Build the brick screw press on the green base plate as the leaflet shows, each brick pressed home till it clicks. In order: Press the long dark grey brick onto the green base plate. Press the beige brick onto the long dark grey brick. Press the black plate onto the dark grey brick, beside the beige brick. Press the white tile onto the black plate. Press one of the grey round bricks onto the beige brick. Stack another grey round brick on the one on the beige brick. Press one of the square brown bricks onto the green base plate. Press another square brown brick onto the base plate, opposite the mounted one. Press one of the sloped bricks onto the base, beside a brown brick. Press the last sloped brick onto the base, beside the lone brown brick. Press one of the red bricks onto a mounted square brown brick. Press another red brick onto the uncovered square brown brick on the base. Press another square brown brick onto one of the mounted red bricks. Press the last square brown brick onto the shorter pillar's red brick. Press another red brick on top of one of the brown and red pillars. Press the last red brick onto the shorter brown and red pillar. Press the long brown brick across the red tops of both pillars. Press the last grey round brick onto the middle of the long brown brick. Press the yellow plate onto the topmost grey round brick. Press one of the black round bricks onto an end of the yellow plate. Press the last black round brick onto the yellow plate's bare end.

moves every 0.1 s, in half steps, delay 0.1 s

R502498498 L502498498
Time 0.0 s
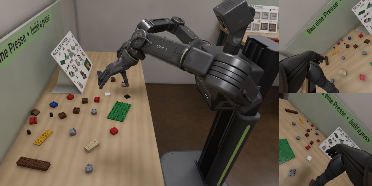C534 R489621519500600500401500489081t513490603i518589604m503590605r489590602l476588586e564585576 L481602413500600500599500511081t513510603i518411604m503410605r489410602l476412586e558557360

L512494488500502500500
L526488474500506500500
L550488450500512500500
L572494424500516500500
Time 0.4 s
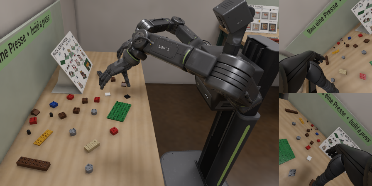C534 R489621519500600500401500489081t513490603i518589604m503590605r489590602l476588586e564585576 L483601411500600500600500509081t513510603i518411604m503410605r489410602l476412586e559557358

L588506406500520500500
L596518398500522500500e600558398
L598528396500524500500e608570404
L598534398500524498500
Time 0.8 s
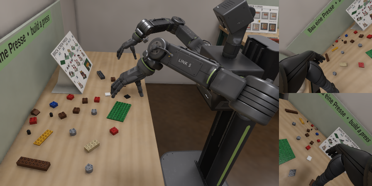C534 R489621519500600500401500489081t513490603i518589604m503590605r489590602l476588586e564585576 L497602396499600500600501498081t513510603i518411604m503410605r489410602l476412586e572563344

L598538400500524498500
L598542400500524498500
L596544400500524498500
L596548402500524498500
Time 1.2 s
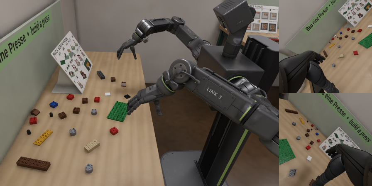C534 R489621519500600500401500489081t513490603i518589604m503590605r489590602l476588586e564585576 L512608379499600500599501485081t513510603i518411604m503410605r489410602l476412586e591579330

L594550402500524498500
L594552404498524498500
L594554404498522498500
L594556404498522498500e608596522
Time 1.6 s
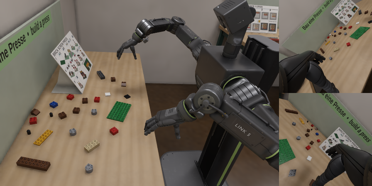C534 R489621518500600500401500489081t513490603i518589604m503590605r489590602l476588586e564585576 L527617363499600501596501472081t513510603i518411604m503410605r489410602l476412586e609600325

L592558404500524498500e608568530
L592560404500524498500e610542536
L584556414498522498500e600520536
L570550428498518498500e580498530
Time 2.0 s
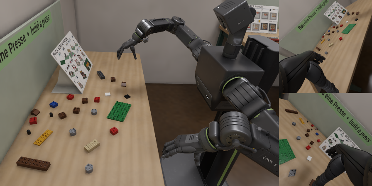C534 R489621518500600500401500489081t513490603i518589604m503590605r489590602l476588586e564585576 L542626348499600501591501459081t513510603i518411604m503410605r489410602l476412586e627615330

R502500502 L552540448498512498500e556486522
L534530464498508498500e538482514
L520518480
hold
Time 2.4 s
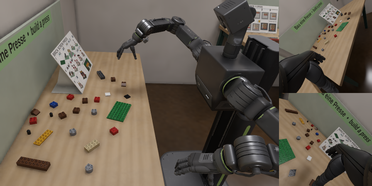C534 R489621519500600500401500489081t513490603i518589604m503590605r489590602l476588586e564585576 L550633339500600501588500453081t513510603i518411604m503410605r489410602l476412586e638614334

hold
L504500500
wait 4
L502498500
L504498500
hold
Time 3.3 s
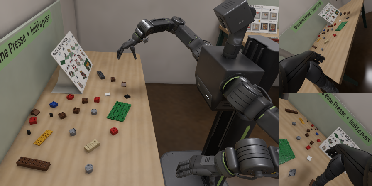C534 R489621519500600500401500489081t513490603i518589604m503590605r489590602l476588586e564585576 L551634338500600500588500452081t513510603i518411604m503410605r489410602l476412586e640613335

hold
L502498502
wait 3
Rr500498500
Ri501500500m501500500r500479500l501492504
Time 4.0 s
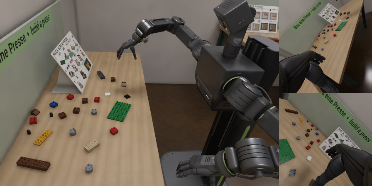C534 R489621519500600500401500489081t513490603i518589604m503590605r489590602l476588586e564585576 L551634339500600500588500452081t513510603i518411604m503410605r489410602l476412586e640613335

Ri502500500r501454487l503466504
Rm502500500r502451465l506448486
Rr502469455l505458463
Rr501491471l502481464
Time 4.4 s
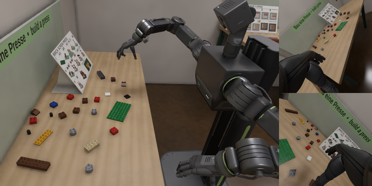C534 R489621519500600500401500489081t513490603i519589604m505590605r490543587l480551589e564585576 L551634339500600500588500452081t513510603i518411604m503410605r489410602l476412586e640613335

Rr500499488l500498479
Rr500500496
Rr500500498 B500499500
Rr500500499l501500498 B501490498
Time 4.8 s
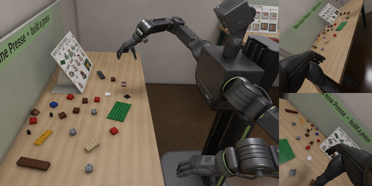C534 R489621519500600500401500489081t513489603i520589604m505590605r491534557l482532552e564585576 L551634339500600500588500452081t513510603i518411604m503410605r489410602l476412586e640613335

B502475496
B504459493
B505449491
B505447491
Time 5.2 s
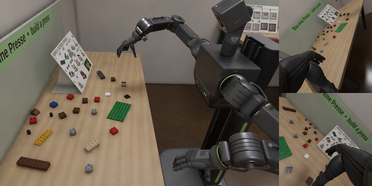C534 R488621528500600500400500490081t513489603i520589604m506590605r491534556l482532550e564585586 L548634347500600501587500451081t513510603i518411604m503410605r489410602l476412586e636613344

B504451492
B503461494
B502477496
hold
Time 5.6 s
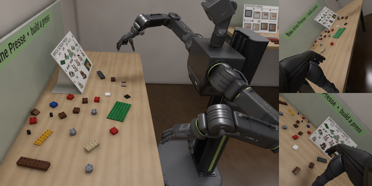C534 R485622553500600499400500492081t513489603i520589604m505590605r491534556l482532550e563585607 L541633371500600500586500449081t513510603i518411604m503410605r489410602l476412586e630613363

hold
hold
hold
hold
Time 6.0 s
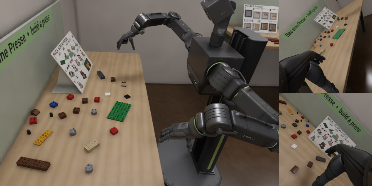C534 R485621554500600500400500493081t513489603i520589604m505590605r491534556l482532550e562585609 L541634371500600500586500449081t513510603i518411604m503410605r489410602l476412586e629613365

hold
hold
hold
hold
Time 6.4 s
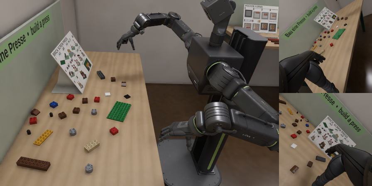C534 R485621555500600500400500493081t513489603i520589604m505590605r491534556l482532550e563585609 L541634372500600500586500449081t513510603i518411604m503410605r489410602l476412586e629613365

hold
hold
R484496509500496500500t500505501i500492501m500495500
R465498515500492500500t500510501i500487501m500489500
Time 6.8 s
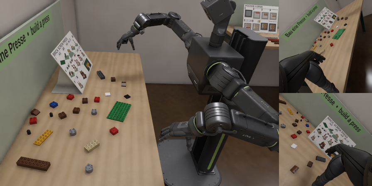C534 R485621554500600500400500493081t513490603i520588604m505589605r491534556l482532550e563585609 L541634372500600500586500449081t513510603i518411604m503410605r489410602l476412586e629613365

R437516526500486500500t500511501i500487500m500488500
R417544535500482500500t500513500i500489500m500488500
R407568540500478502500t500512500i500495500m500488500
R406584542500476502500t500505500i500495500m500495500
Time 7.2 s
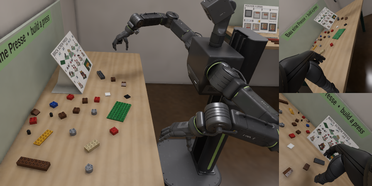C534 R475625558501600500401501485056t513504605i520572605m505574605r491534556l482532550e559584607 L541634372500600500586500449081t513510603i518411604m503410605r489410602l476412586e629613365

R410592541500476502500t500505500i500496500m500495500e447512474
R413596539500476502500t500510499i500495500m500496499r500500499
R415600537500476504500t500501500i500499500m500498500
R415602537500476504500t500506500i500497500m500496500
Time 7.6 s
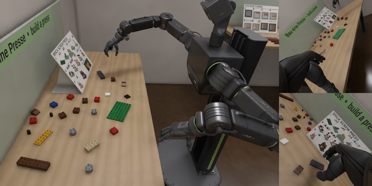C534 R460640565502600500404502471041t513514604i520567605m505567605r491534555l482532550e550586603 L541634372500600500586500449081t513510603i518411604m503410605r489410602l476412586e629613365

R417604535500476504500t500497500i500501500m500501500
R423602533500478504500m500501500
R435590529500480504500
R451574522500484502500
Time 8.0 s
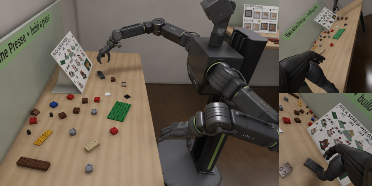C534 R446656570501600500409501458043t513512604i520567605m505567605r491534555l482532550e538594596 L541634372500600500586500449081t513510603i518411604m503410605r489410602l476412586e629613365

R469554515500488502500
R482536509
R492520504
hold
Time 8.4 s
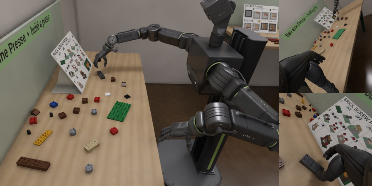C534 R440665573501600499412500452044t513511604i520568605m505568605r491534555l482532550e531603590 L541634372500600500586500449081t513510603i518411604m503410605r489410602l476412586e629613365

hold
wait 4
R502496502
hold
hold
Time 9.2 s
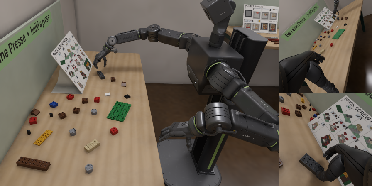C534 R440666573500600500412500452044t513511604i520568605m505568605r491534555l482532550e531604589 L541634372500600500586500449081t513510603i518411604m503410605r489410602l476412586e629613365

hold
R502522490
R503546482502500502500e494514490
R503564478e489522484
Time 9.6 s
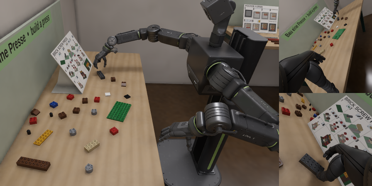C534 R440667572500600500412500452044t513511604i520568605m505568605r491534555l482532550e531604589 L541634372500600500586500449081t513510603i518411604m503410605r489410602l476412586e629613365

R505566482
R504552488
R504540494
hold
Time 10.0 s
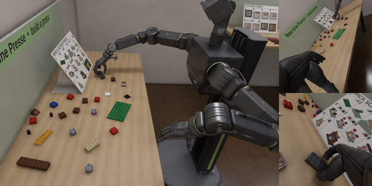C534 R440677569500600501412500452044t513511604i520568605m505568605r491534555l482532550e529608587 L541634372500600500586500449081t513510603i518411604m503410605r489410602l476412586e629613365

hold
hold
R502500500
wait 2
Rt500505500i500495500m500495500
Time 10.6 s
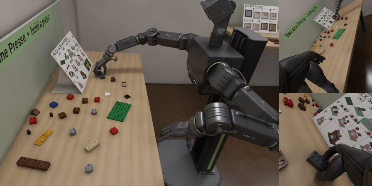C534 R440679569500600501412500452044t513511604i520568605m505568605r491534555l482532550e529610586 L541634372500600500586500449081t513510603i518411604m503410605r489410602l476412586e629613365

hold
Rt500505500i500495500m500495500
Rt500504500i500495500m500495500
Rt500504500i500495500m500495500
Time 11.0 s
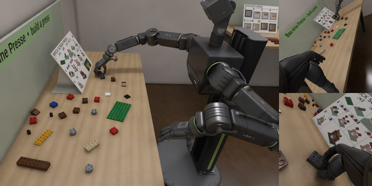C534 R440679569500600501412500452033t513516604i520562605m505562605r491534555l482532550e529610586 L541634372500600500586500449081t513510603i518411604m503410605r489410602l476412586e629613365

Ri500495500m500495500
Rt500499500i500497500m500499500
Rt500507499i500497499m500497499
Rt501516496i499494498m500494497r500500498l500500498
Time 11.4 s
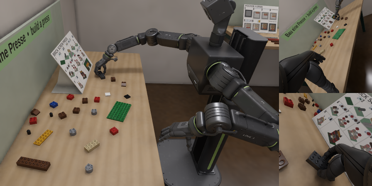C534 R440679569500600501412500452030t513516605i520558606m505559605r491534555l482532550e529610586 L541634372500600500586500449081t513510603i518411604m503410605r489410602l476412586e629613365

Rt502523494i499491498m499491497
R502494500t502521495i499491498r500500497l501500498
R502486500t502520495i499489498m499490497l501501498
R506476490500498500500i499488497r500500498
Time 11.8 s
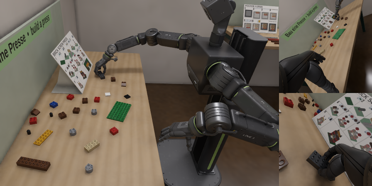C534 R440679569500600501412500452026t513519604i520559605m505559605r492533553l483533547e529610586 L541634372500600500586500449081t513510603i518411604m503410605r489410602l476412586e629613365

R515464471500492500500r500500498l500500498
R528458443500486500500
R541460412500478500500i499489497r500500498l500500498
R552466390500472500500e504458510
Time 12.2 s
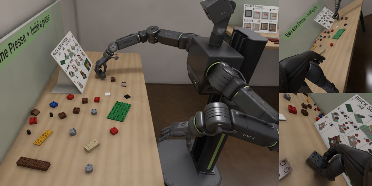C534 R443674564500600501414500448026t513519604i520558606m505558605r492533550l482533545e530606588 L541634372500600500586500449081t513510603i518411604m503410605r489410602l476412586e629613365

R557472376498470500500
R559478370498468498500t501520494r500501498l500501499
R559482370498468498500
R559486370500468498500e483474477
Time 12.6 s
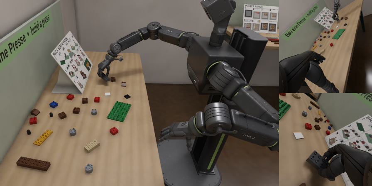C534 R451669544499600501424500435026t513519604i520558606m505558605r492534548l482534544e531600589 L541634372500600500586500449081t513510603i518411604m503410605r489410602l476412586e630613365

R559488370500468500500
R561492368500468500500
R561494368498468500500
R561496368498468498500e466490449
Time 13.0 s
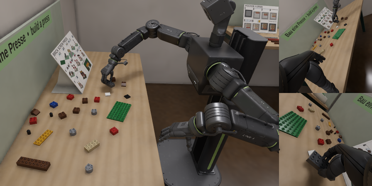C534 R461668522499600501437500422026t512519604i520558606m505558605r492534548l482534543e528596585 L541634372500600500586500449081t513510603i518411604m503410605r489410602l476412586e629614365

R561500370498470498500e464488441
R561502370498470498500e461492433
R561506370498470500500e463494429
R559510372500468500500
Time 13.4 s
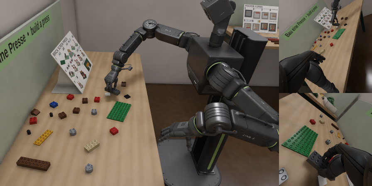C534 R470668500500600500452500413026t512519604i520558606m505558605r492534548l482534543e522594576 L541634372500600500586500449081t513510603i518411604m503410605r489410602l476412586e629613365

R559516372500468500500
R554520384498472500500
R546522402498476500500e475520429
R535520429498482500500e484516447
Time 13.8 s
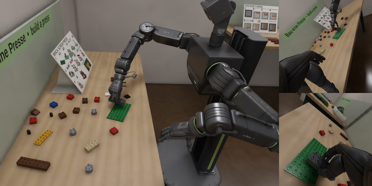C534 R479671480500600501467501405026t512519604i520558606m505558605r492534548l482534543e517595563 L541634372500600500586500449081t513510603i518411604m503410605r489410602l476412586e629613365

R524518453498488500500
R515514473498492500500
hold
hold
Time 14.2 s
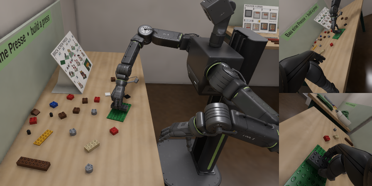C534 R483674471500600500474500403026t512519604i520558606m505558605r492534548l482534543e514597556 L541634372500600500586500449081t513510603i518411604m503410605r489410602l476412586e629614365

hold
hold
R502502502
R502506502
R502510504502500498500
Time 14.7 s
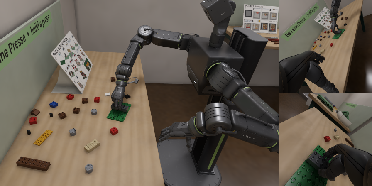C534 R483674471500600500475500403026t512519604i520558606m505558605r492534548l482534543e514598555 L541634372500600500586500449081t513510603i518411604m503410605r489410602l476412586e629614365

R502510504
R500508502
R502506502
R502506502
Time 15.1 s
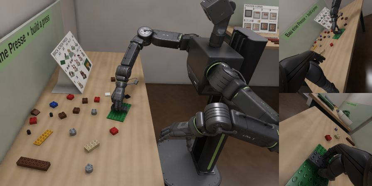C534 R483676471501600501475501403026t512519604i520558606m505558605r492534548l482534543e514599555 L541634372500600500586500449081t513510603i518411604m503410605r489410602l476412586e629614365

R502508502
R502510502
R502512502
R502516502
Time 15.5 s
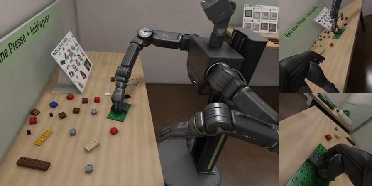C534 R483677471501600500475501403026t512519604i520558605m505558605r492534548l482534543e514600555 L541634372500600500586500449081t513510603i518411604m503410605r489410602l476412586e629614365

R502518502
hold
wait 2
R500518504t504532488i498485495m500486494r500501500l500501500
R500520504t505540481i498480493m500481492
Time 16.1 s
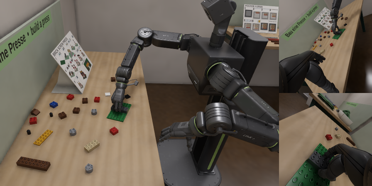C534 R483678471500600500475500403026t512518604i520557605m505557604r492534548l482534543e514601554 L541634372500600500586500449081t513510603i518411604m503410605r489410602l476412586e629614365

R502524504t505541480i498480492
R502524504r499501499
Rt505541480l500500499
hold
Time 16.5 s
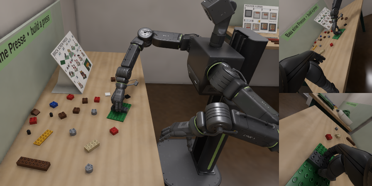C534 R483678471500600500475500403025t513519604i521556605m506556604r492535548l482535543e514601554 L541634372500600500586500449081t513510603i518411604m503410605r489410602l476412586e629614365

hold
R502510502t503532487i497485495m498486494
R502500502t501512498i499495499m499495499
Rt500499500i500501500m501500500
Rt500499500m501501500
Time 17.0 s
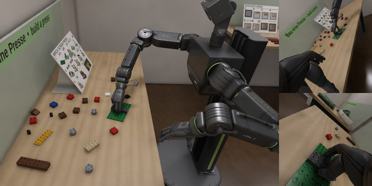C534 R483678471500600501475501403026t513518604i520557605m506557604r491536547l481535542e514601554 L541634372500600500586500449081t513510603i518411604m503410605r489410602l476412586e629614365

R502500504t500499500i501502500m501502500
R502496504t500499500i500502500m500502500
R502484502t500495499i500506500m500506500r500500501l500500501
R498472502t500496500i499507500m499507501l500499503e500484500
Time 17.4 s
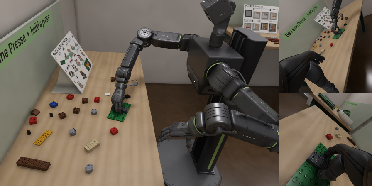C534 R483678471501600501475501403031t513516604i521559605m507559604r491536547l481535542e514601555 L541634372500600500586500449081t513510603i518411604m503410605r489410602l476412586e629614365

R478468509t500498500i499504500m499505501r500498505l501498505e502486506
R463472515498500502500r500499503l501499503e502500510
R465482515m499500500r501498503l501498503
R478492511r501499503l501499502
